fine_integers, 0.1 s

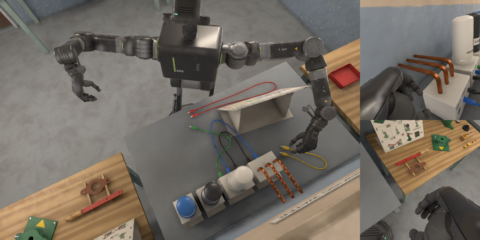R 275 -408 1203, -22 42 -88, 84 -38 -39, 28, tips 15 25 124, 21 69 125, 4 68 125, -12 69 122, -28 71 110. L 329 557 990, 28 -48 -83, -95 0 -32, 16, tips 15 -25 124, 15 -69 125, 6 -43 74, -10 -40 66, -21 -39 59. Base. Camera 740 132 2089, -40 -13 -91, -17 98 -6
27537,-40807,120335,-22691,-13649,-435,2797,1463,2526,12436,2079,6851,12520,371,6796,12533,-1246,6911,12168,-2802,7094,10952,32871,55709,99036,19550,-21254,8566,1559,1512,-2533,12448,1526,-6867,12533,640,-4317,7400,-1020,-4013,6592,-2126,-3949,5944,0,0,0

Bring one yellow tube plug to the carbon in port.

27549,-40791,120335,-22687,-13647,-429,2817,1461,2538,12436,2076,6891,12519,369,6802,12538,-1243,6916,12164,-2798,7111,10953,31848,58879,95561,18559,-20513,7361,1572,1500,-2461,12443,1518,-6829,12530,634,-4330,7424,-1034,-4028,6497,-2091,-3951,5962,17,3,-5
